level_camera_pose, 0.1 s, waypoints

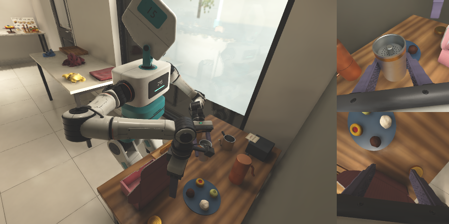R 68 559 378, 1 100 1, -36 1 -93, 82. L 209 590 562, 9 49 -87, -99 0 -10, 57. Base. Camera 715, 4 54 84, 100 -6 0
R517640345501600501464501407082 L552648390509549413401500490057 B500500500

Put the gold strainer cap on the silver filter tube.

R513643339500600500467500406082 L552647390509549413401500490047 B499500500
